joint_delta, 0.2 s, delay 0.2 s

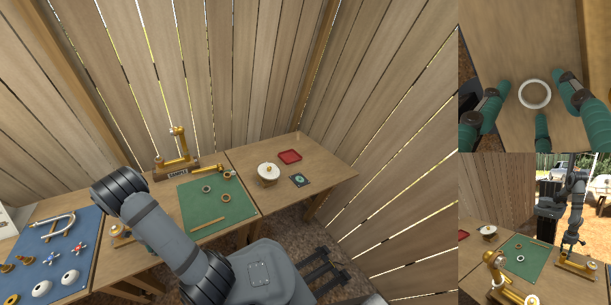R joints -75 44 46 117 -4 19 86, 384 323 8, 0 0 -100, 87 49 0, 63. Torso joints 824. Base. Camera 17 135 810, 69 -31 -66, -41 -91 0

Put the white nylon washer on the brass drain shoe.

R499501501501501496501475 B500500500
